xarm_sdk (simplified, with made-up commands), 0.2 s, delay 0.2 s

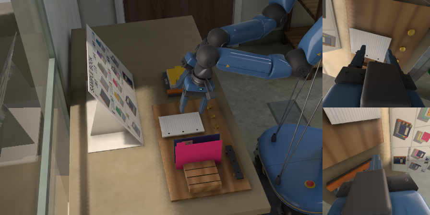R 663 74 83, 64 5 -76, 77 0 64, 0. L 644 211 75, 23 -3 -97, -97 0 -24, 60. Base. Camera 877 1413 1109, -8 -76 -64, -99 14 -5
right.set_servo_cartesian([663.3, 74.4, 82.8, 139.9, -2.4, 91.8])
right.set_gripper_position(0)
left.set_servo_cartesian([644.3, 210.7, 74.9, -166.4, -1.9, -90.6])
left.set_gripper_position(543)
base.move(0.0, 0.0, 0.0)

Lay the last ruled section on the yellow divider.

right.set_servo_cartesian([681.3, 134.9, 61.3, 139.9, -2.5, 92.0])
left.set_servo_cartesian([678.3, 277.7, 60.4, -179.3, -1.7, -89.9])
base.move(0.0, -0.1, 0.0)
